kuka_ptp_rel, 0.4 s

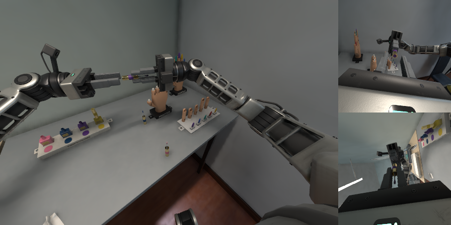R joints 58 35 -46 90 135 -54 -152, 490 -15 251, 0 100 0, 0 0 -100, 14. L joints 60 41 -49 90 142 -55 113, 490 44 252, 0 -100 0, -100 0 0, 34. Torso joints 299. Base. Head -16 41. Camera 121 -23 401, 73 -21 -65, -27 -96 0

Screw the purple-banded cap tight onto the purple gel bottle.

R: GRIP(0.5)
L: PTP_REL {A1 0.98, A2 -2.87, A3 -1.59, A4 0.35, A5 -2.12, A6 2.96, A7 1.42}
